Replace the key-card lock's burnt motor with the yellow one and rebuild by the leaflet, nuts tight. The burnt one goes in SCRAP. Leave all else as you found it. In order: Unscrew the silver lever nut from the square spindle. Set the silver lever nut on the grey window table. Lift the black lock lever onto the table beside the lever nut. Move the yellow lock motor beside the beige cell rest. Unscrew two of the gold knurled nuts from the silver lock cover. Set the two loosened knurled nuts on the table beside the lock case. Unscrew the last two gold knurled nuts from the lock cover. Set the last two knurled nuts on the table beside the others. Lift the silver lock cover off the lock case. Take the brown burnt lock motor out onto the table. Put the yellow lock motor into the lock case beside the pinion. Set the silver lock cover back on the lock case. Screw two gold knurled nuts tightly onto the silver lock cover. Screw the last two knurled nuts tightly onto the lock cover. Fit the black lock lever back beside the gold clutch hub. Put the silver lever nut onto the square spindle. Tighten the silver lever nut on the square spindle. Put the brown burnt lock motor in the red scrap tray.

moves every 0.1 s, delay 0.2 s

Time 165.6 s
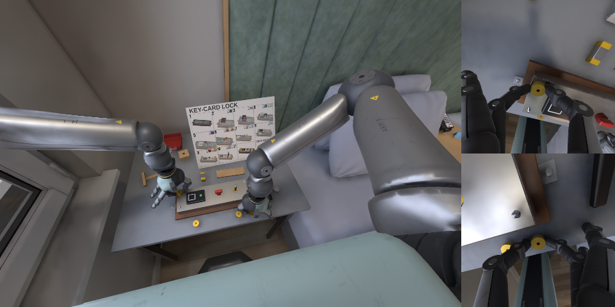C550 R521660305500600500600500498023t500479645i523578645m500519647r477578645e575546331 L447647321500600500590500544021t500520645i523401632m500482646r477401632e390536293

Rt500496500m500503500 Lt500482493i500505504m500526488r500506505
Rm500501500 Li500505504r500506504
R500497499t500498499 Li500504503r500505503
R500491499 L500498499i500503502
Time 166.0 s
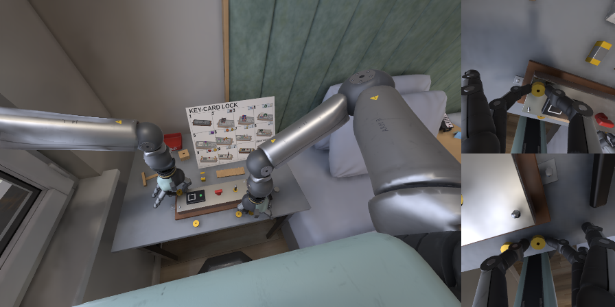C550 R521660305500600500600500498029t500476645i523578645m500523646r477578645e575546331 L447647321500600500590500544018t500519644i523406636m500483646r477406636e390536293

R500489500t500499500i500510495m500501500r500510495 L500498499500496500500
Rt500500501i500514492r500516491 L500498499500488500500
Ri500514492r500516490 L500499499500477500500i500502501r500496498
Ri500512492r500514490 L500499499500463500500
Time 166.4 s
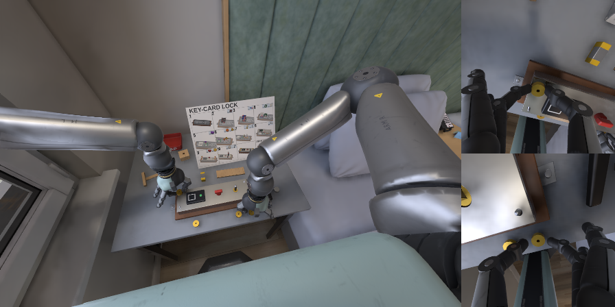C550 R521657305500600500600500497031t500474644i523580644m500523646r477580644e575544331 L447646321500600500589500546017t500519644i523411640m500483646r477415643e390536292

Ri500509493 L500499499500455500500i500503501
Ri500508494r500506495 L501499499500453500500i500503502e498508500
Rr500504497 L500499499500453500500i500504502
L500499499500453500500i500504502r500501500
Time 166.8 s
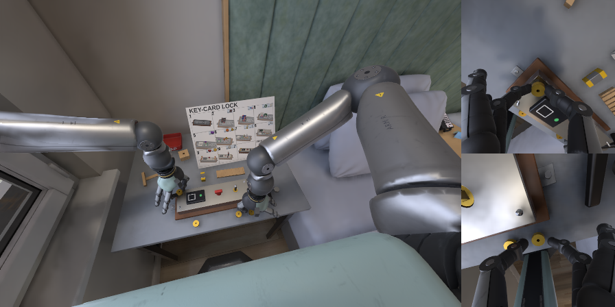C550 R521657305500600500600500498032t500474645i523596634m500524646r477598632e575544331 L447646321500600500556500583017t500519644i523413641m500483646r477412641e389540292

Ri500502498 L500499499500453501500e498506500
L500499499500453501500i500503501r500502501
L501498499500464500500i500503501r500505503
L500497499500482500500
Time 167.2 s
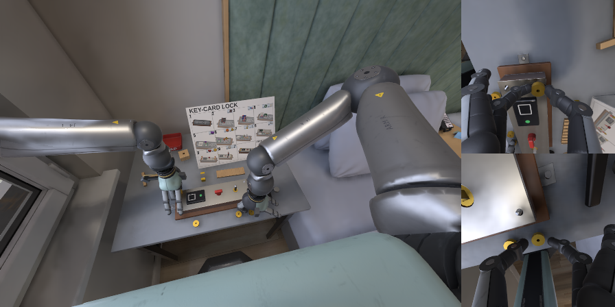C550 R521657305500600500600500498032t500474645i523601630m500524646r477603629e576544331 L447646321500600500487500599017t500519644i523418643m500483646r477413641e387542291

Li500502501
hold
hold
L501488499
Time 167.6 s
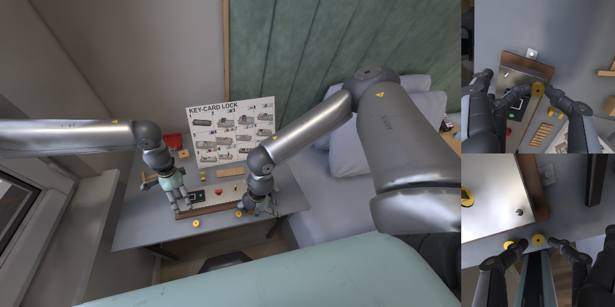C550 R521657305500600500600500498032t500474645i523602629m500524646r477602629e576544331 L447645321500600500456500590017t500519644i523421645m500483646r477417643e387544291

L501478497501503500500e501477497
L503478485500515500500e502471496
L505484472500529500500e498480494
L506492465500539500500e497489495
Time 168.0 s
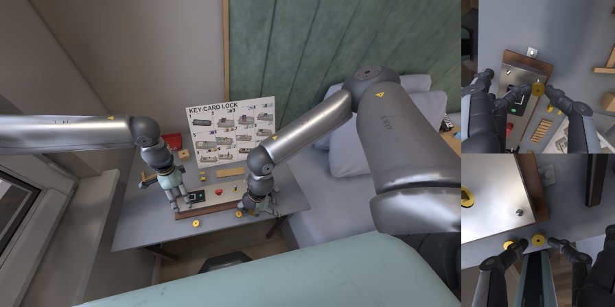C550 R521657305500600500600500498032t500474645i523602629m500524646r477602629e576544331 L447641320500600500457500590017t500519644i523422645m500483646r477418644e387539290

L506498463500545500500e499494497
L507503463499548500500e501497500
L507507465499548500500e500506502
L506514468500548500500e502514505
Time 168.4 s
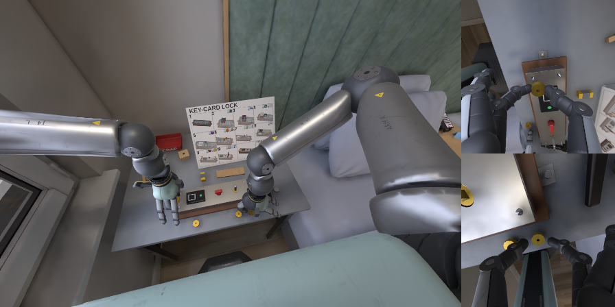C550 R521657306500600500600500498032t500474645i523602629m500524646r477602629e575544331 L449637307500600500511500599017t500519644i523422645m500483646r477418644e386533288

L505522472500548500500
L503528481500541500500
L502532490500533500500
L501529496500519500500
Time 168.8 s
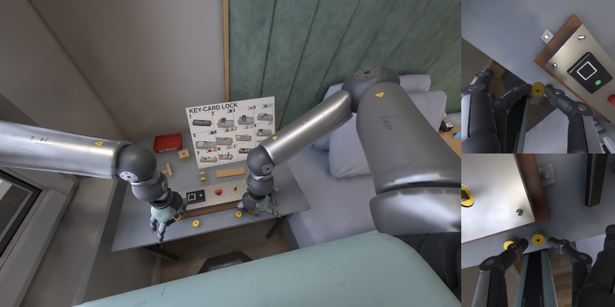C550 R521657306500600500600500498032t500474645i523602629m500524646r477602629e575544331 L452644294500600500574500567017t500519644i523422645m500483646r477418644e387537291

L500523499
L500517500
L500511499
L500508499
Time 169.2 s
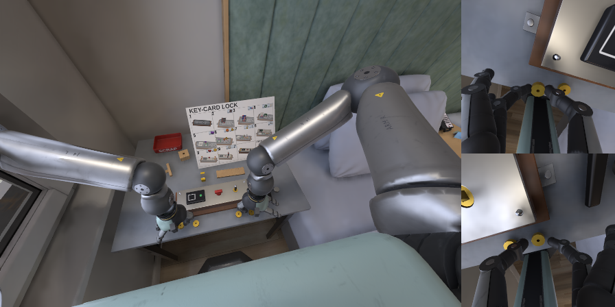C550 R521657306500600500600500498032t500474645i523602629m500524646r477602629e575544331 L452656291500600500591500541017t500519644i523422645m500483646r477418644e389547293

L500505499
hold
hold
Lt500487495m500520491
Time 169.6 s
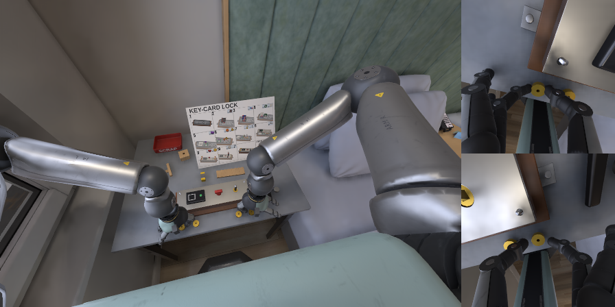C550 R521657306500600500600500498032t500474645i523602629m500524646r477602629e575544331 L452660291500600500591500541017t500519644i523422645m500483646r477418644e389551294

Lt500496499m500507498
Lt500501500m500500501
Lm500500499
Lt500501500m500500499
Lt500501500m500500499
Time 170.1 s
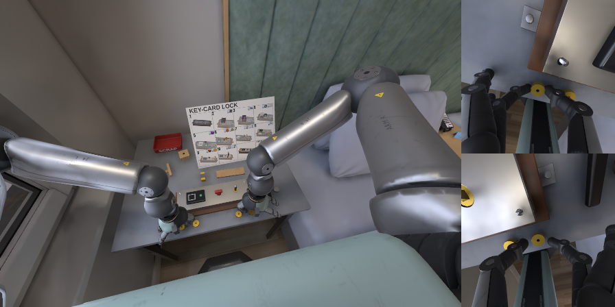C550 R521657306500600500600500498032t500474645i523602629m500524646r477602629e575544331 L452660291500600500591500541020t500519644i523422645m500482646r477418644e389551294

Lt500503500m500498500
Lt500504500m500497500
Lt500504500
Lt500504500m500499500
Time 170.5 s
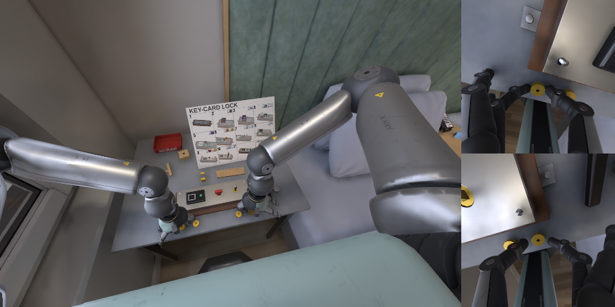C550 R521657306500600500600500498032t500474645i523602629m500524646r477602629e575544331 L452660291500600500591500541023t500521644i523422645m500480646r477418644e389551294

L500499499
L500494499
L501487499t500501500i500494497r500495497
L501480499i500486492m500499500r500489493e500482499
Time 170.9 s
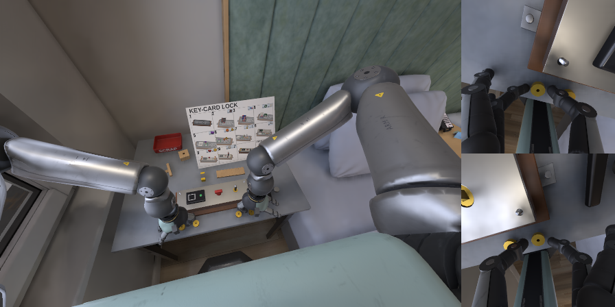C550 R521657306500600500600500498032t500474645i523602629m500524646r477602629e575544331 L452660291500600500591500541029t500525644i523422645m500478646r477418644e389551293

L500478499t500500501i500486492m500498501r500485490
L500485499i500487491r500486490
Li500489492r500491493
Li500491493r500495495
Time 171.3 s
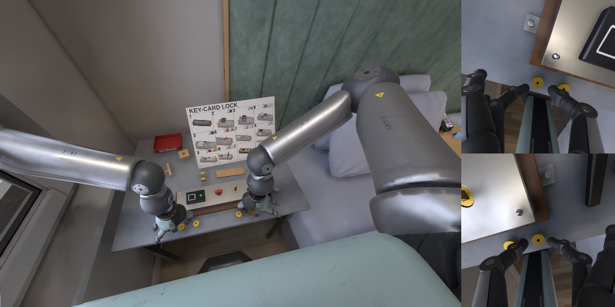C550 R521657306500600500600500498032t500474645i523602629m500524646r477602629e575544331 L452653291500600500591500541030t500526644i523411639m500477646r477408638e389544293

Li500494495r500497497
hold
Lt500507502i500502502m500493502r500501500
Lt500524505i500512509m500477504r500507505
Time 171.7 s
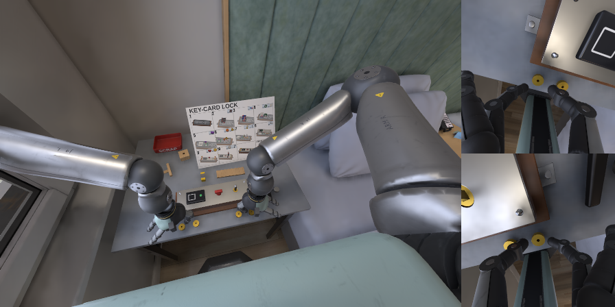C550 R521657306500600500600500498032t500474645i523602629m500524646r477602629e575544331 L452652291500600500591500541031t500526645i523399631m500476647r477401632e389543293

Lt500540502i500521514m500465502r500516510
Lt500539499i500523513m500459497r500519510
Lt500531495i500517508m500471496r500513506
Li500509504r500506501
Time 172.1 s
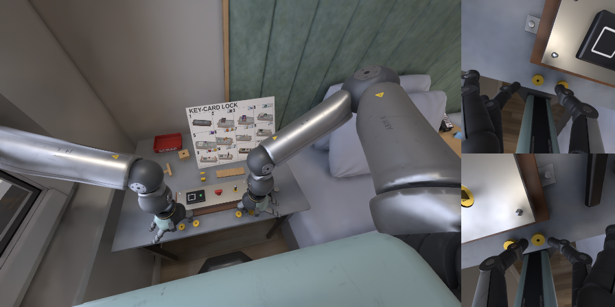C550 R521657306500600500600500498032t500474645i523602629m500524646r477602629e575544331 L452652291500600500591500541072t500545650i523409638m500455651r477412641e389543293

hold
hold
R500488499t500502500m500499500 L500489500t500500499i500503500m500501499r500499498
R500476500501501500500m500498500 L500478501500498500500t500496499i500506500m500505499r500504499
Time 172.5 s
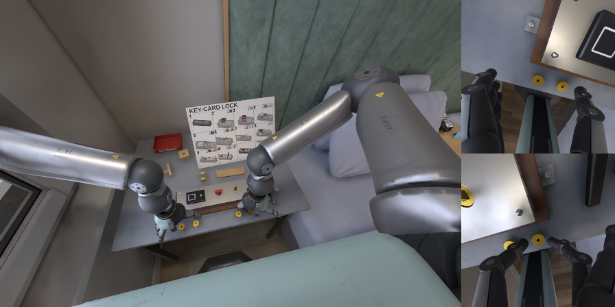C550 R521657306500600500600500498032t500474645i523602629m500524646r477602629e575544331 L452652291500600500591500541126t500574646i523426646m500427647r477428648e389543293

R499466502501504500500t500508498i500498502m500489497r500498502 L499472505500486500500t500492500i500508500m500508500r500508500
R499460505500510500500t500502500i500500501m500498500r500500499e507468491 L498471510500472500500t500491500i500509500m500509500r500509500
R498462511500528500500t500505499i500499501m500494499r500499500 L500473516500462500500t500490500i500510500m500510500r500510500
R498470516500545500500t500499501i500501500m500503502r500501499 L503478519500457500500t500491500i500511500m500510500r500510500e501486497
